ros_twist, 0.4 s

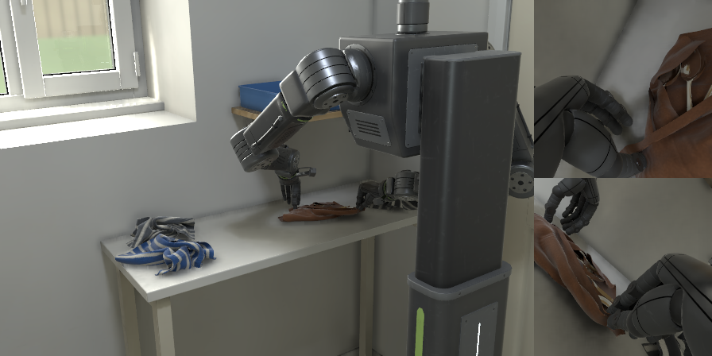R 412 -183 837, 50 0 -87, 87 0 50, 0, tips 13 36 105, 18 44 106, 3 40 106, -11 38 102, -24 40 92. L 567 -53 829, -1 -4 -100, -77 64 -2, 29, tips 13 -19 105, 18 -60 106, 3 -60 105, -11 -60 102, -23 -62 92. Base. Camera -828 902 1420, 82 -50 -29, -53 -85 -3

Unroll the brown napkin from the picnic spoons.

right_twist: {linear: {x: 0.000, y: 0.000, z: 0.000}, angular: {x: 0.00, y: 0.00, z: 0.00}}
right_gripper: {position: 0.000}
right_thumb: {thumb_x: 0.000, thumb_y: 0.000, thumb_z: 0.000}
right_index: {index_x: 0.000, index_y: 0.000, index_z: 0.000}
right_middle: {middle_x: 0.000, middle_y: 0.000, middle_z: 0.000}
right_ring: {ring_x: 0.000, ring_y: 0.000, ring_z: 0.000}
right_little: {little_x: 0.000, little_y: 0.000, little_z: 0.000}
left_twist: {linear: {x: -0.001, y: 0.002, z: -0.021}, angular: {x: 0.02, y: 0.03, z: 0.01}}
left_gripper: {position: 0.029}
left_thumb: {thumb_x: 0.000, thumb_y: 0.000, thumb_z: 0.000}
left_index: {index_x: 0.000, index_y: 0.000, index_z: 0.000}
left_middle: {middle_x: 0.000, middle_y: 0.000, middle_z: 0.000}
left_ring: {ring_x: 0.000, ring_y: 0.000, ring_z: 0.000}
left_little: {little_x: 0.000, little_y: 0.000, little_z: 0.000}
cmd_vel: {linear: {x: 0.000, y: 0.000}, angular: {z: 0.000}}
